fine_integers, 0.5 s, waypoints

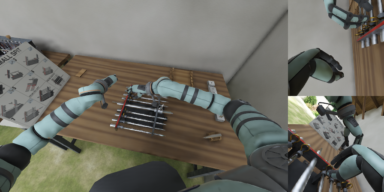R 509 -68 112, 22 36 -91, 48 77 42, 14, tips 12 25 105, 18 52 105, 4 52 106. L 596 27 170, 75 11 -66, -40 86 -31, 3, tips 13 -31 104, 18 -47 105, 3 -47 105. Base. Camera 111 -21 613, 60 -17 -78, -25 -97 2
50908,-6811,11240,8084,28453,6318,1402,1247,2545,10454,1778,5209,10539,382,5205,10556,59613,2741,17025,-6416,21999,-1451,326,1263,-3144,10428,1807,-4719,10505,334,-4742,10533,0,0,0

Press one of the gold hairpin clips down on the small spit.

50895,-6644,10846,7629,28667,6386,1376,1255,2541,10452,1775,5195,10537,384,5225,10565,59597,2744,17037,-6398,22017,-1474,373,1277,-3110,10490,1803,-4702,10499,335,-4759,10541,2,0,0
